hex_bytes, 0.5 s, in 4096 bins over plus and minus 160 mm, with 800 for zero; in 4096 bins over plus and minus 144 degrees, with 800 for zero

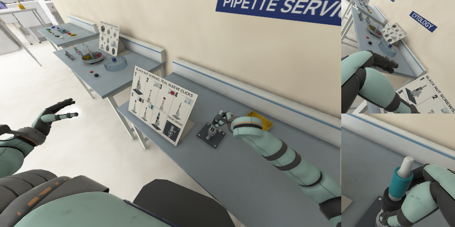R 211 463 324, -39 87 29, 62 1 78, 45, tips 13 11 104, 18 68 105, 3 68 105. L -361 294 279, 76 9 64, 64 -8 -76, 81, tips 13 10 103, 18 -89 104, 3 -89 105. Base. Camera 623, -2 77 64, 100 3 0

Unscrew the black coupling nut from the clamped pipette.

8007FC7F77468039479A280285F8018007A28008007AD8007FC7F57FE800800800000800800800800800800800800800800800800
